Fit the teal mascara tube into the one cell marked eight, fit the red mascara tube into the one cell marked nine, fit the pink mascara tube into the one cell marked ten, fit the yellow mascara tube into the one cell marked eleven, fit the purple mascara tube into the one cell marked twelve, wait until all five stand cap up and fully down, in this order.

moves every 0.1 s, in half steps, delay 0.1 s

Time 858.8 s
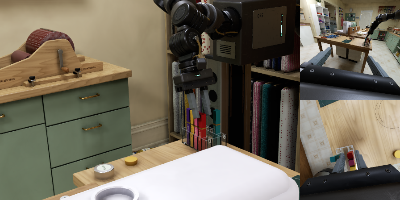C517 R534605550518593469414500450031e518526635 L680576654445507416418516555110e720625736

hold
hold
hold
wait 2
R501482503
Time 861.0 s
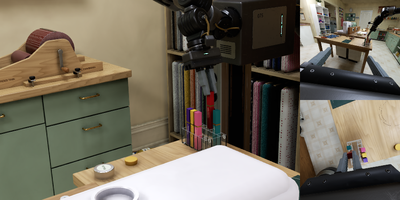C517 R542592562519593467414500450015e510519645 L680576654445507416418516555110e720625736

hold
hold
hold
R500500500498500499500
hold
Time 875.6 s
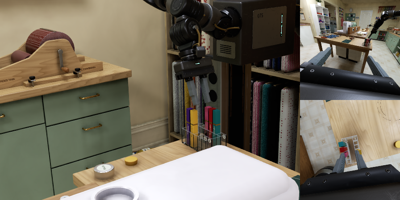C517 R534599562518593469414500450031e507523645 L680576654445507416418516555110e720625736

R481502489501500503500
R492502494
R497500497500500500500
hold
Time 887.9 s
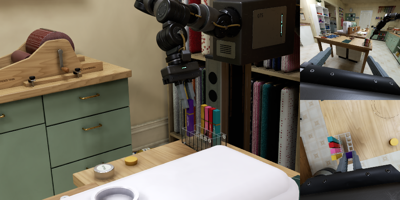C517 R526601564521591465414500450015e500527650 L680576654445507416418516555110e720625736

R506472516
R514484528
R518494537
R524502539
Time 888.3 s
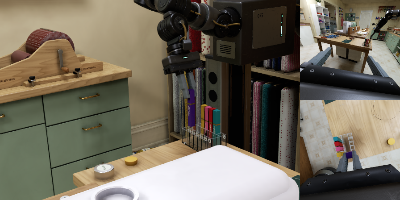C517 R528595567521591465414500450015e499524653 L680576654445507417418516555110e720625736

R528506535500500500500e480514515
R530506527
R522506514
R513504506
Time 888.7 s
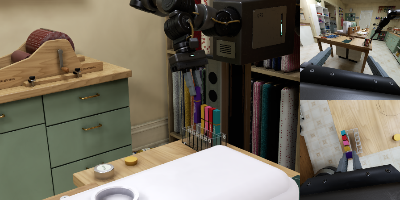C517 R533596574520591464413500450015e495526656 L680576654445507417418516555110e720625736

R507502503
hold
hold
hold
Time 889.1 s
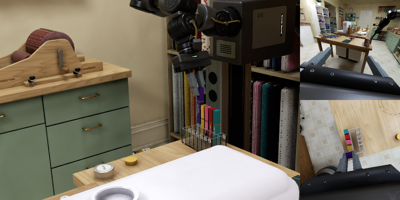C517 R535596575520591465413500450015e495527656 L680576654445507417418516555110e720625736

R501502498
R500504500
R500506500
R500508500
R500510500
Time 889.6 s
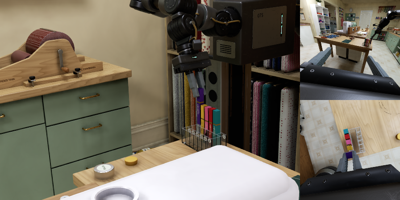C517 R535597575521591465414500450015e495527656 L680576654445507417418516555110e720625736

R499512502
R499512502
R502510501
R502510501
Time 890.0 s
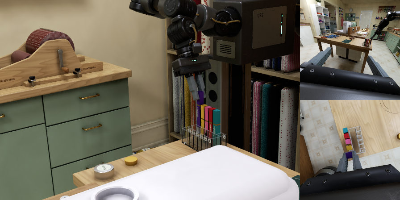C517 R535600575520591465413500450015e494529655 L680576654445507417418516555110e720625736

R500510500
R500512500
R500510500
R500510500
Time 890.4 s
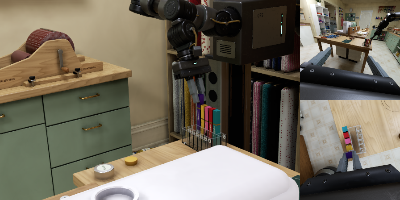C517 R535602575520591465413500450015e494530655 L680576654445507416418516555110e720625736

R500510500
R500510500
R502510501
R501512503
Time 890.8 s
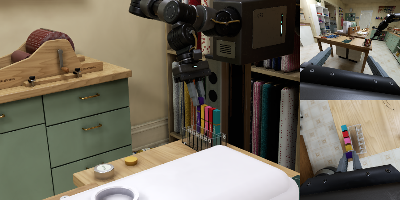C517 R535604575521591465414500450015e494532655 L680576654445507416418516555110e720625736

R499512502
R498510499
R500510500
R500510500
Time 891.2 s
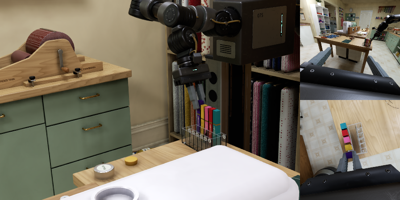C517 R535607575521591465414500450015e493533654 L680576654445507416418516555110e720625736

R500510500
R500508500
R502506501
hold
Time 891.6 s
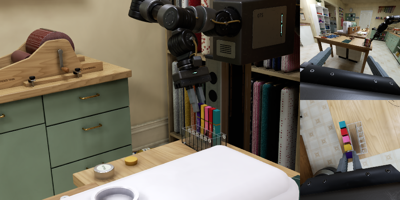C517 R535609575520591465413500450015e493534654 L680576654445507416418516555110e720625736

R500500500
hold
hold
hold
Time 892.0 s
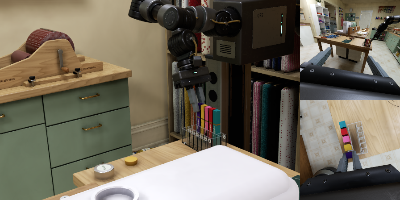C517 R535609575521591465414500450015e493534654 L680576654445507416418516555110e720625736

hold
hold
R500500500500500500516
hold
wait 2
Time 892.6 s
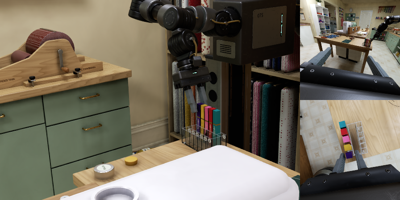C517 R535609575520591465414500450031e493534654 L680576654445507416418516555110e720625736

R502498501
R502486501
R500470500
R500454500
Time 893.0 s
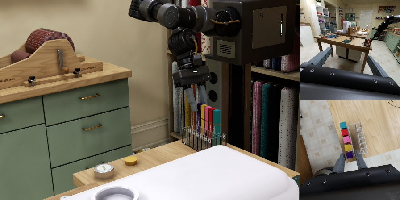C517 R535607575521591465414500450031e493534654 L680576653445507416418516555110e720625736

R499444502
R498440504499502508500
R498438505497504516540
R499428513496504524540
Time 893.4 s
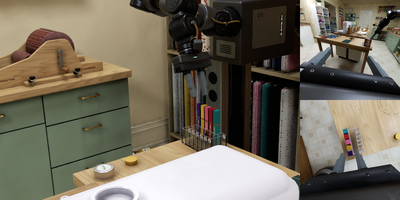C517 R534595575516592464413496451031e495526656 L679576654445507416418516555110e720625736

R500416520494506528540
R500418524494506528540
R501430527494504524540
R500452520496504518540
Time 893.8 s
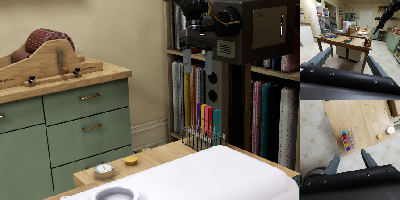C517 R534579580497591459414477455072e503509659 L680576654445507416418516555110e720625736

R500470511498502510530
R500486504500500504500
hold
hold
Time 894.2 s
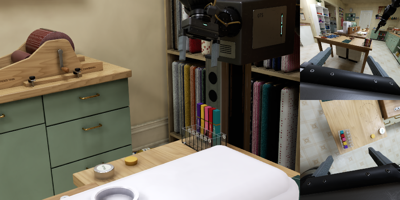C517 R534573582490590458415470456110e507502662 L680576654445507416418516555110e720625736

hold
hold
hold
hold
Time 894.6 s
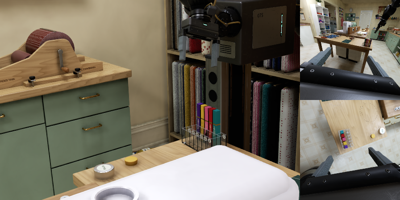C517 R534573582490590458415470456110e507502662 L680576654445507416418516555110e720625736

hold
hold
hold
hold
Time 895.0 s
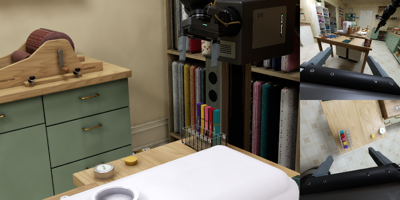C517 R534573582490590458415470456110e507502662 L680576654445507416418516555110e720625736

hold
hold
hold
hold
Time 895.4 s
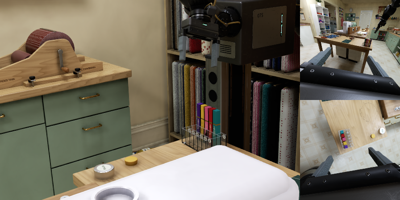C517 R534573582490590458415470456110e507502662 L680576654445507416418516555110e720625736

hold
hold
hold
hold
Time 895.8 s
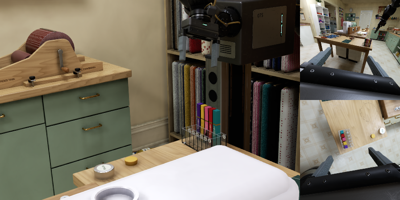C517 R534573582490590458415470456110e507502662 L680576654445507416418516555110e720625736

hold
hold
hold
hold
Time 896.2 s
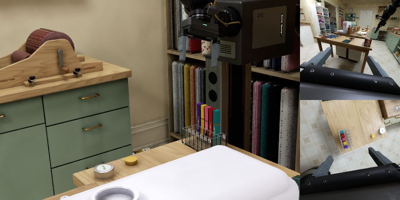C517 R534573582490590458415470456110e507502662 L680576654445507416418516555110e720625736

hold
hold
hold
hold
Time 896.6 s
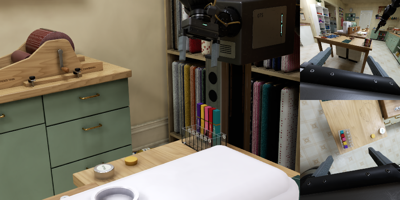C517 R534573582490590458415470456110e507502662 L680576654445507416418516555110e720625736

done
